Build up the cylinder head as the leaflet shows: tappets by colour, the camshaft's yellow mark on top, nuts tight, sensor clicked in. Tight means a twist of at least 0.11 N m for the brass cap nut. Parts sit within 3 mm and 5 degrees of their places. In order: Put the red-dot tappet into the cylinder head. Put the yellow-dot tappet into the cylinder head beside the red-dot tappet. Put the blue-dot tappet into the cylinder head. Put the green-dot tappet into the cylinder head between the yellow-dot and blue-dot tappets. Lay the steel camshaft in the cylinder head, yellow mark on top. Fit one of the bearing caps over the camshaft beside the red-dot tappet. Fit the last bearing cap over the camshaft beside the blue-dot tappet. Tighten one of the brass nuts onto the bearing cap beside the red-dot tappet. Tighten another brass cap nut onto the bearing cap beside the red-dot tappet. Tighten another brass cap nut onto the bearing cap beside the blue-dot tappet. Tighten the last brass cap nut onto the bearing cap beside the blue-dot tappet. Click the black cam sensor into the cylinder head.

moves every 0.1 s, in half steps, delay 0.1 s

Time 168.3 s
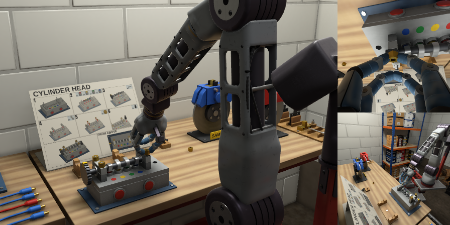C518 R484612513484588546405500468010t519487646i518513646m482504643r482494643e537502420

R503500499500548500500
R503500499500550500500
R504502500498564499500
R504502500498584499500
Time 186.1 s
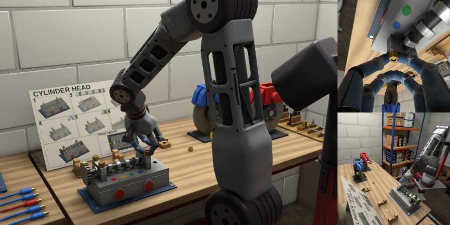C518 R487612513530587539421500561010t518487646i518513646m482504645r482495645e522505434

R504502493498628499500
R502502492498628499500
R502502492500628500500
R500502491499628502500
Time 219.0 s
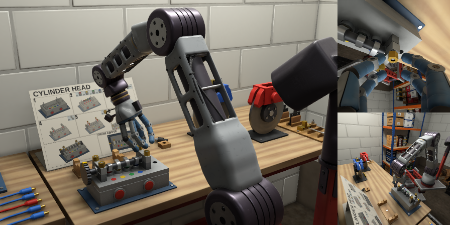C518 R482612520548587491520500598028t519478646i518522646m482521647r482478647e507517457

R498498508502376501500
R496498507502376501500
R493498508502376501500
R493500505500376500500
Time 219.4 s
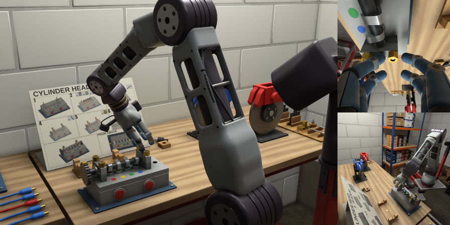C518 R481612523538587531438500578028t519478646i518522646m482521647r482478647e515509442

R492500502500384500500
R493500501502394501500
R491498500502408501500
R495498502502428501500
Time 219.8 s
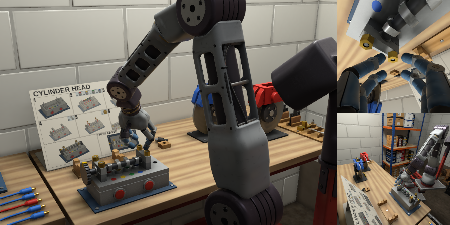C518 R479612524506587548401500511028t519478646i518522646m482521647r482478647e527504433

R496500500502442501500
R497500498500450500500
R497498498500450500500
R497500501501450498500
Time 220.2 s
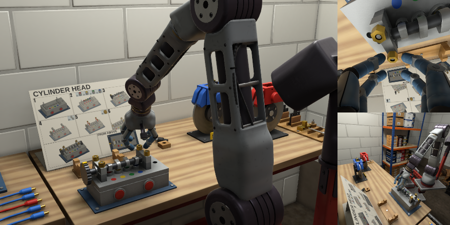C518 R477612524486588546404500471028t519478646i518522646m482521647r482478647e531504430

R498500499503452499500
R497502498501454498500
R498500499501460498500
R497500501500476500500
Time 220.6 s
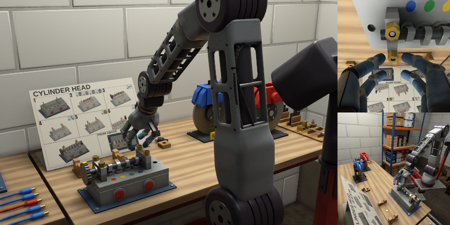C518 R476612523472587539419500441028t519478646i518522646m482521647r482478647e532503431

hold
R498500499500498500500
hold
hold
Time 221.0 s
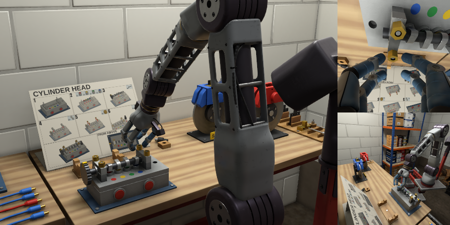C518 R475612523469587537424500435028t519478646i518522646m482521647r482478647e532504431

R501500498500496500500
R503500499500492500500t500501500i500499500m500499500r500501500
R502502501500490500500t500504500i500496500m500496500r500505500
R500502500500490500500t500505500m500495500
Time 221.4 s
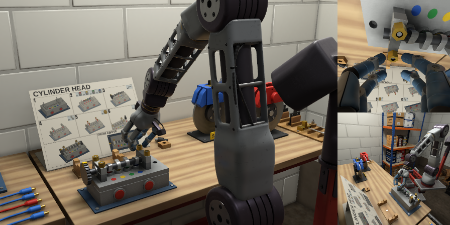C518 R476612523467587536427500432025t519480646i518521646m482520647r482479647e533504431

Rt500505500i500496500m500495500r500505500
Rt500505500i500496500m500495500r500505500
Rt500505500i500496500m500495500r500505500
Rt500499500i500496500m500495500r500505500
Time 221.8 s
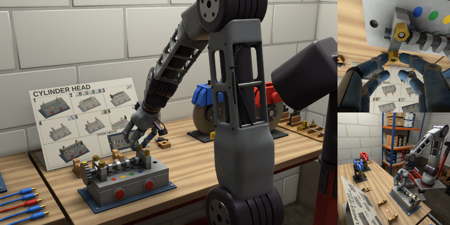C518 R476612523466587535429500430015t519485647i518516646m482514647r482486647e533504432

R500500500t500499500i500495500m500495500r500505500
Ri500501500m500495500r500505500
Ri500501500m500495500r500505500
Rm500495500r500506500
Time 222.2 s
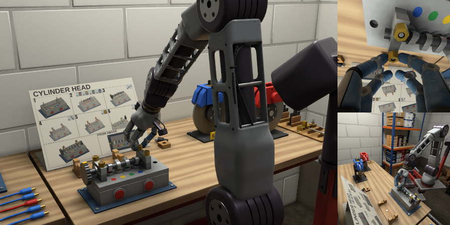C518 R475612523466587535429500430016t519484647i518516647m482508647r482491647e533504432

Rt500505498i500492497m500494497r500506497
Rt500519492i500473487m500476486r500524486
R502500501500514500500t500530483i500458473m500462471r500538471
R503500502500532500500t500533479i500454467m500458465r500542465
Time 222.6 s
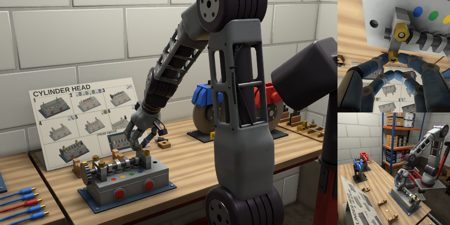C518 R476613523467587536426500432011t519487646i518514646m482505645r482495645e532504431

R502500501500542500500m500459466
R502500501499546502500t500532480r500541466
R503500499499546502500
R503500499497548501500
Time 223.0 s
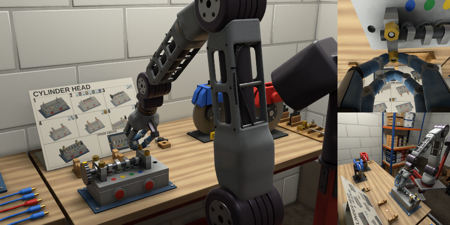C518 R477613524479587544409500458010t518487646i518513646m482504645r482495645e531503430

R502500501498548499500
R502500501498548499500
R503500499500554500500
R504500500499570502500
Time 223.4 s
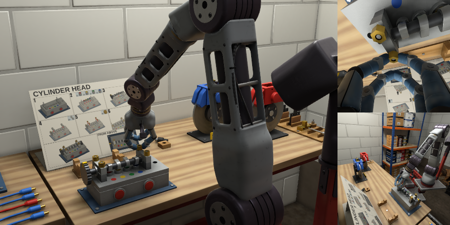C518 R478612525496587549400500491010t518487646i518513646m482504645r482495645e528504432

R505500498497584501500
R505500498498598499500
R506500497498612499500
R507500495500624500500
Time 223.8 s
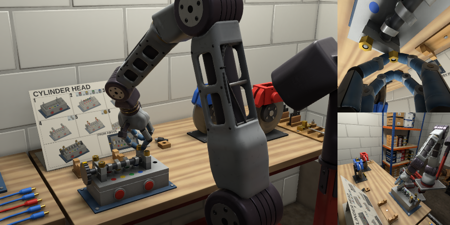C518 R481612524526587541416500554010t518487646i518513646m482504645r482495645e519507439

R506500494500628500500
R504502493498628499500
R502502492497628501500
R500502491497628501500
